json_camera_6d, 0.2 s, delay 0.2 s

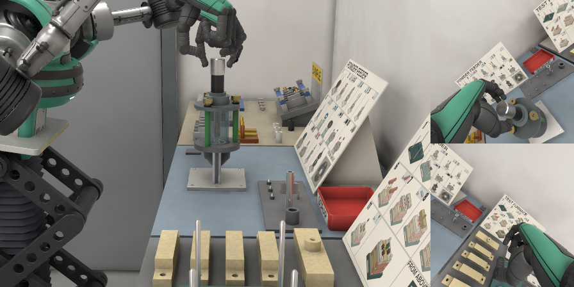R -8 -138 984, -1 97 26, 100 1 0, 16, tips 17 25 106, 17 69 107, 6 44 74, -10 40 66, -21 39 60. L 5 -192 1401, 0 96 27, -100 -1 2, 42, tips 15 -18 124, 24 -75 126, 6 -75 125, -10 -40 66, -22 -40 60. Base. Camera 475, 1 -97 -26
{"right": {"position": [-0.008, -0.138, 0.984], "rotation": [0.002, -0.261, 0.965, 1.000, 0.007, 0.000], "gripper": 0.016, "thumb": [0.017, 0.025, 0.106], "index": [0.017, 0.069, 0.107], "middle": [0.006, 0.044, 0.074], "ring": [-0.010, 0.040, 0.066], "little": [-0.021, 0.039, 0.060]}, "left": {"position": [0.005, -0.192, 1.401], "rotation": [-0.017, 0.266, -0.964, -1.000, -0.006, 0.016], "gripper": 0.042, "thumb": [0.015, -0.018, 0.124], "index": [0.024, -0.075, 0.126], "middle": [0.006, -0.075, 0.125], "ring": [-0.010, -0.040, 0.066], "little": [-0.022, -0.040, 0.060]}, "base": [0.000, 0.000, 0.000]}

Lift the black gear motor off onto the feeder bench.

{"right": {"position": [-0.008, -0.138, 0.984], "rotation": [0.002, -0.261, 0.965, 1.000, 0.007, -0.001], "gripper": 0.016, "thumb": [0.017, 0.024, 0.106], "index": [0.017, 0.068, 0.107], "middle": [0.006, 0.044, 0.074], "ring": [-0.011, 0.040, 0.066], "little": [-0.021, 0.039, 0.060]}, "left": {"position": [0.006, -0.182, 1.403], "rotation": [-0.017, 0.265, -0.964, -1.000, -0.005, 0.016], "gripper": 0.040, "thumb": [0.015, -0.020, 0.124], "index": [0.024, -0.073, 0.126], "middle": [0.006, -0.074, 0.125], "ring": [-0.010, -0.041, 0.066], "little": [-0.021, -0.040, 0.060]}, "base": [0.000, 0.000, 0.000]}
